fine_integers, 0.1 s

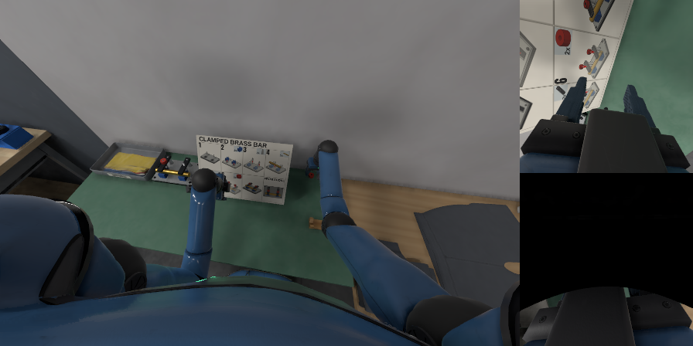R 667 -184 883, 18 3 -98, 16 -99 0, 50. L 445 220 974, 38 0 -93, -92 -8 -37, 58. Base. Head 9 54. Camera 102 11 1621, 58 9 -81, 15 -99 0
66739,-18373,88318,-31063,-2496,-2778,4993,44486,21958,97364,-20984,19308,-4061,5838,0,0,0,1497,9500

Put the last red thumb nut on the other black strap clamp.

66892,-18454,87455,-31041,-2647,-2774,4593,44499,21961,97355,-20984,19309,-4060,5839,8,-11,-1,1499,9500
